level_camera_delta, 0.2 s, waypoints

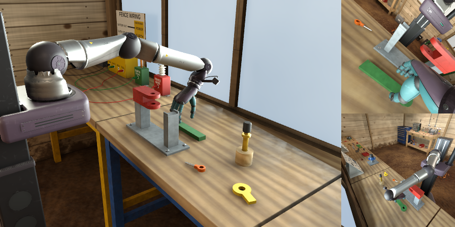R 65 522 1227, 0 100 -1, -78 0 -63, 62, tips 15 8 124, 21 85 126, 4 86 125, -12 86 122, -27 88 109. Base. Camera 1381, 0 38 93, 100 0 0

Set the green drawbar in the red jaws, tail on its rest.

R500514500500511500501t501500500i500501500m500500500r500501500l500500500 B499500500
